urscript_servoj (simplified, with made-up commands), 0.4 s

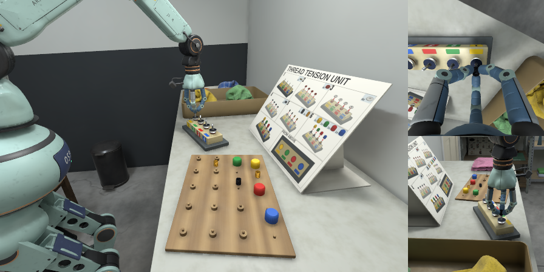R joints -9 42 84 -2 46 -50, 551 87 859, 0 0 -100, 50 86 0, 11, tips 0 -13 146, 12 7 146, -11 7 146. Torso joints 272. Camera 237 -686 1118, 37 83 -43, 90 -43 -5
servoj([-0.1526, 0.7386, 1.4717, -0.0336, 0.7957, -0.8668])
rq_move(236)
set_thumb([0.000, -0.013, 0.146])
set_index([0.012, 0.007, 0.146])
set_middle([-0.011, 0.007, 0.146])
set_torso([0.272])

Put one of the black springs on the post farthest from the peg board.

servoj([-0.1521, 0.7694, 1.4707, -0.0345, 0.7659, -0.8659])
rq_move(255)
set_thumb([0.000, -0.009, 0.144])
set_index([0.008, 0.004, 0.144])
set_middle([-0.008, 0.002, 0.144])
